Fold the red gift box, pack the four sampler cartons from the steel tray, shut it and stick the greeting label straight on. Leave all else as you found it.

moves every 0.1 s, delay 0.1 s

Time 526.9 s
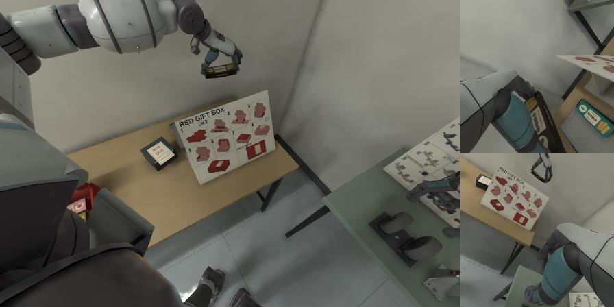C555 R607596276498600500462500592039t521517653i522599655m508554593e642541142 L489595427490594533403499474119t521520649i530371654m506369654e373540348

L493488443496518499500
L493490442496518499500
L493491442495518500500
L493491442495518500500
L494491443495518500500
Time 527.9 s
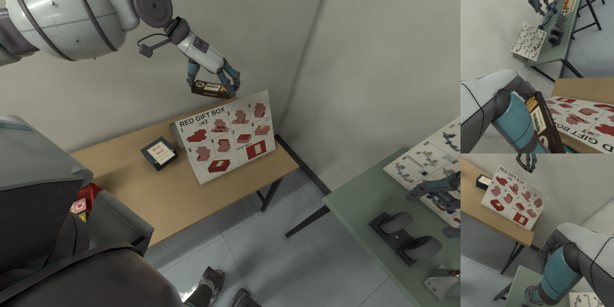C555 R607595276498600500462500592039t521517653i522599655m508554593e642541142 L483586380506596526403500525119t521520649i530371654m506369654e354538330

hold
L500500499499500500500
hold
B500500502
B500500508
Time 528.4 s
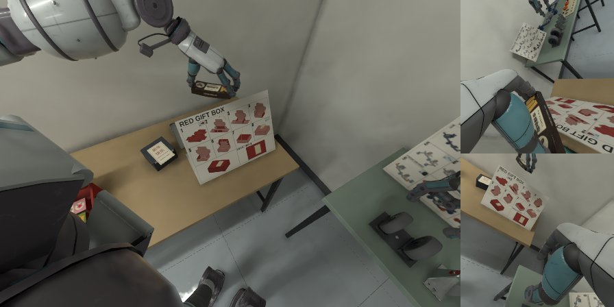C555 R607595276498600500462500592039t521517653i522599655m508554593e642541142 L483586380506597525403500525119t521520649i530371654m506369654e354538330

L500500501 B500500518
B500500529
B500500539
B500500548
B500500556
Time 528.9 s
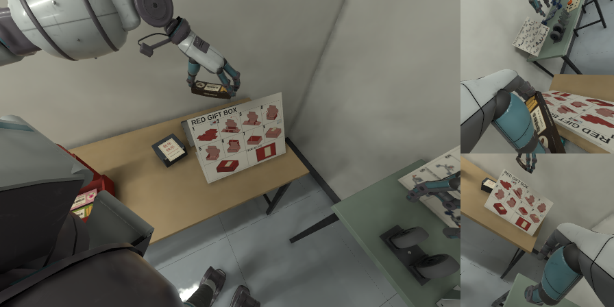C555 R607595276498600500462500592039t521517653i522599655m508554593e641541139 L483586380506597525403500525119t521520649i530371654m506369654e356538332

B500500563
B499500570
B499500576
B500500580
B500500583
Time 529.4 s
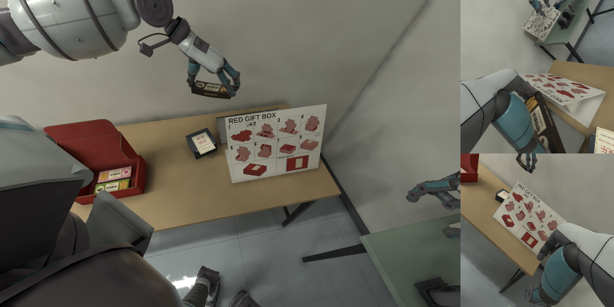C555 R607595276498600499462500592039t521517653i522599655m508554593e640541138 L483586380506597525403500525119t521520649i530371654m506369654e357538334

B500500586
B499500587
B500500587
B500500585
B500500582
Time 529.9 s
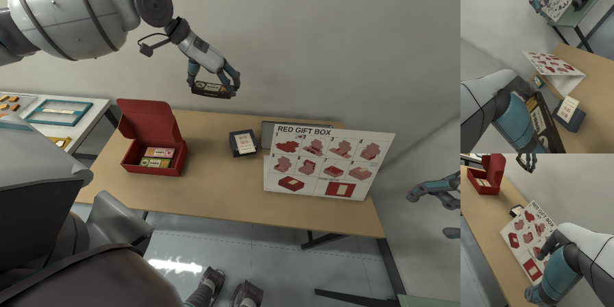C555 R607595276498600499462500592039t521517653i522599655m508554593e642541142 L483586380506597525403500525119t521520649i530371654m506369654e354538330

B499500578
B500500573
B500500568
B500500560
B499500552
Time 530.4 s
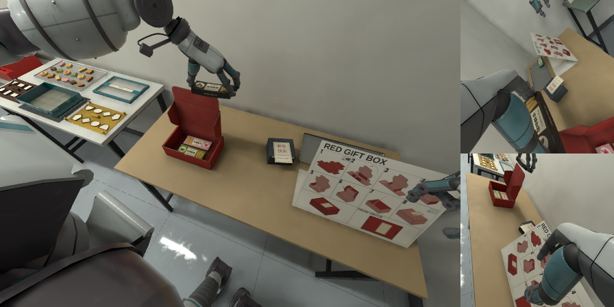C555 R607595276498600499462500592039t521517653i522599655m508554593e640541139 L483586380507597525403500525119t521520649i530371654m506369654e357538333

B500500543
B500500535
B500500525
B500500515
hold
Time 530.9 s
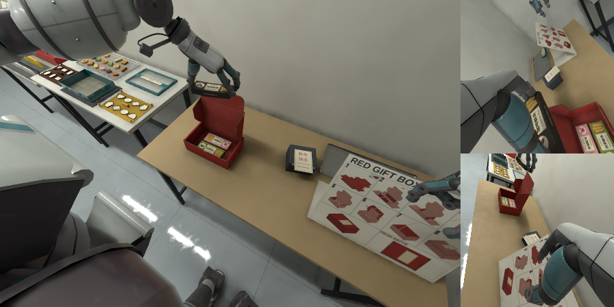C555 R607595276498600499462500592039t521517653i522599655m508554593e642541141 L483586380507597525403500525119t521520649i530371654m506369654e355538331

hold
hold
hold
hold
L493519501502504499500
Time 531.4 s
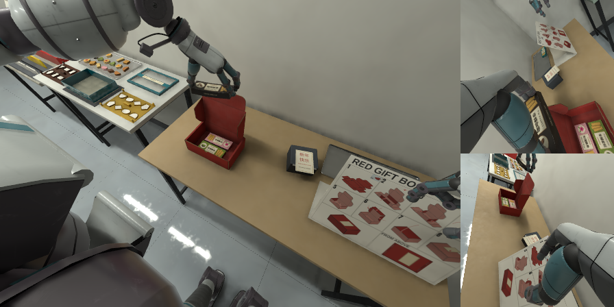C555 R607595276498600500462500592039t521517653i522599655m508554593e642541142 L483586380506597525403500525119t521520649i530371654m506369654e354538330

L487538502503509499500
L485550501504510499500
L489548501504509498500
L494549500503507499500
L497549500502506499500
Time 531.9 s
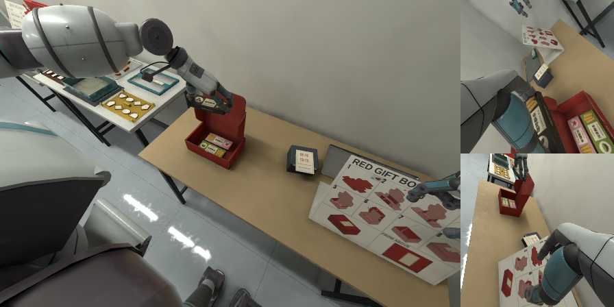C555 R607595276498600500462500592039t521517653i522599655m508554593e642541142 L478606381512595529407501538119t521520649i530371654m506369654e352539327

L498549500502505499500
L498549500502505499500
L498549499503506499500
L498549499503506499500
L498549499502505499500
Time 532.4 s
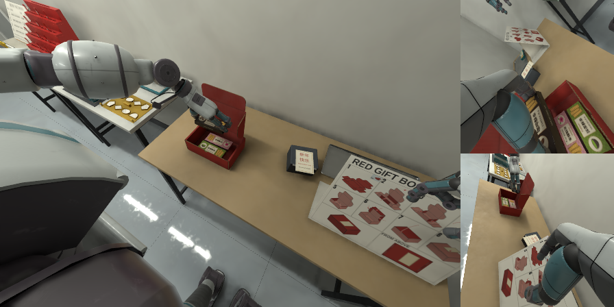C555 R607595276498600500462500592039t521517653i522599655m508554593e642541142 L478631381517594531412500547119t521520649i530371654m506369654e354543329

L499546500502504499500e510508511
L499530500502503500500e508506508
L500510500e503501503
L499500499
hold
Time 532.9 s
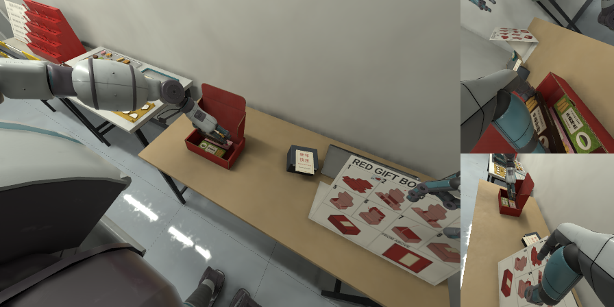C555 R607595276498600500462500592039t521517653i522599655m508554593e642541142 L477646381519593532414500552119t521520649i530371654m506369654e357547333

hold
hold
hold
hold
hold
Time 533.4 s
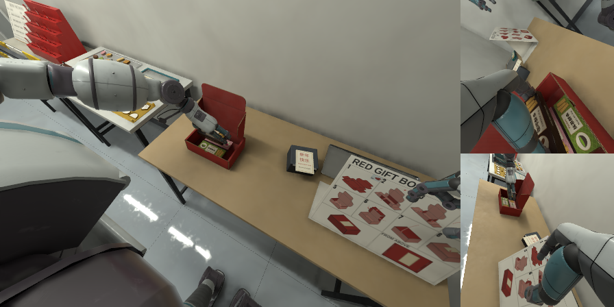C555 R607595276498600500462500592039t521517653i522599655m508554593e642541142 L477646381519593532414500551119t521520649i530371654m506369654e357547333

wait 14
L501501501
L505509508
L509518514
L511525517
L510527517
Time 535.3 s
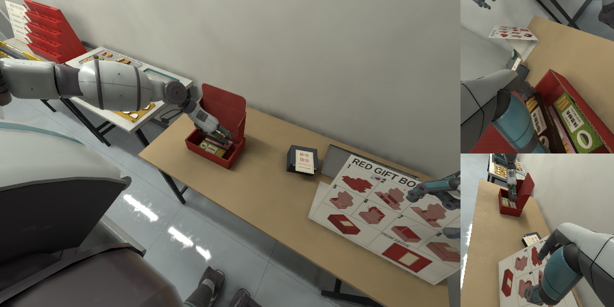C555 R607595276498600500462500592039t521517653i522599655m508554593e642541143 L479650384519593532414500551119t521520649i530371654m506369654e360549336

L508527515
L506526511
L504521506
L501517502
L500514500
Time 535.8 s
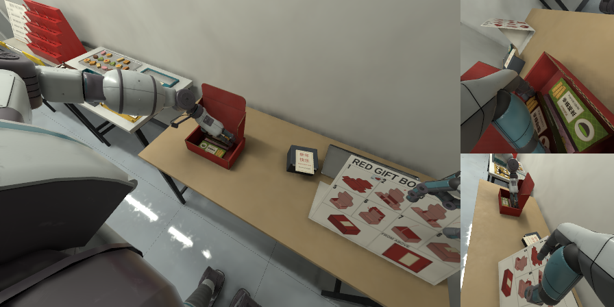C555 R607595276498600500462500592039t521517653i522599655m508554593e642541142 L483664391519593532414500552119t521520649i530371654m506369654e368556343

L499513499500500500500
L500508499t501498501i500497499m500497498
Lt501505497i500489494m500490494
Lt500508495i500485492m500488492
Lt501508493i501486490m500488492
